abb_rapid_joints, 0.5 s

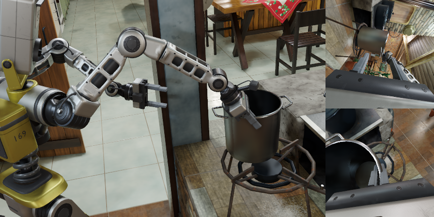R joints 143 27 133 81 11 20 6, 407 -693 372, 29 -52 -80, -89 -45 -4, 4. L joints 107 -14 -120 85 -32 -28 -120, 412 -315 391, 30 -95 -12, 4 -12 99, 60. Torso joints 421. Camera -573 -1070 1016, 69 54 -48, 57 -82 -10
T_ROB_R: MoveAbsJ [143.3,27.4,132.9,81.0,11.1,19.6,6.5], vmax, fine, tool0;
T_ROB_R: g_MoveTo 3.8;
T_ROB_L: MoveAbsJ [106.7,-14.3,-120.1,84.8,-32.4,-28.1,-119.7], vmax, fine, tool0;
T_ROB_L: g_MoveTo 60.4;
Set_torso [421.4];

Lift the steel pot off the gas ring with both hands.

T_ROB_R: MoveAbsJ [140.5,7.6,131.6,98.3,18.0,18.5,19.0], vmax, fine, tool0;
T_ROB_R: g_MoveTo 0.3;
T_ROB_L: MoveAbsJ [106.7,-14.4,-120.0,84.6,-32.4,-28.0,-119.7], vmax, fine, tool0;
